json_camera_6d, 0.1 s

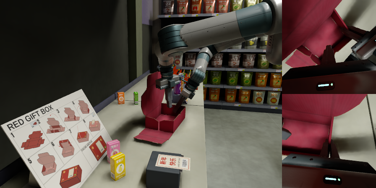R 216 102 1334, -42 79 44, 44 -24 86, 8. L 161 64 1207, 12 92 37, 86 -28 43, 0. Base. Camera 499, -1 -96 -27
{"right": {"position": [0.216, 0.102, 1.334], "rotation": [-0.793, -0.558, 0.245, 0.439, -0.244, 0.865], "gripper": 0.008}, "left": {"position": [0.161, 0.064, 1.207], "rotation": [-0.503, -0.265, 0.823, 0.856, -0.283, 0.433], "gripper": 0.000}, "base": [0.000, 0.000, 0.000]}

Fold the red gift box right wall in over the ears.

{"right": {"position": [0.216, 0.115, 1.338], "rotation": [-0.796, -0.552, 0.249, 0.438, -0.241, 0.866], "gripper": 0.000}, "left": {"position": [0.167, 0.054, 1.245], "rotation": [-0.745, -0.207, 0.635, 0.639, -0.493, 0.590], "gripper": 0.000}, "base": [0.000, 0.000, 0.000]}
